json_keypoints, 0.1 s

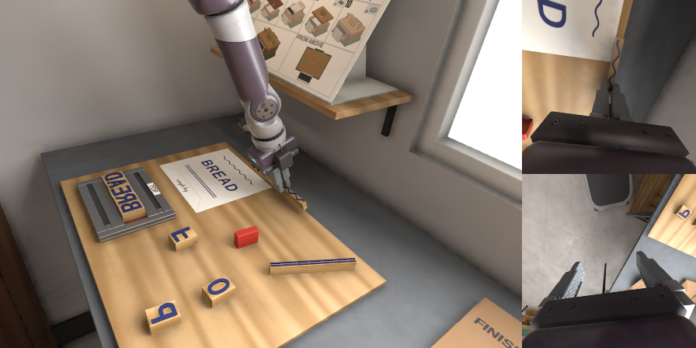R 347 -51 286, 0 0 -100, 0 100 0, 94. L 361 627 53, 17 29 -94, 48 81 33, 9. Base. Camera 569 -28 514, -31 78 -54, 91 40 6
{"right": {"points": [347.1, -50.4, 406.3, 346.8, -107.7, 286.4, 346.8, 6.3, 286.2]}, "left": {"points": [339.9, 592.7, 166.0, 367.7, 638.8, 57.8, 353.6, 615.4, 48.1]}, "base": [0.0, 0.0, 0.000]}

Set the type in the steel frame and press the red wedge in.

{"right": {"points": [346.6, -51.0, 406.4, 346.4, -108.1, 286.4, 346.4, 5.9, 286.3]}, "left": {"points": [321.2, 586.5, 193.0, 345.3, 625.6, 81.7, 335.5, 609.2, 75.6]}}
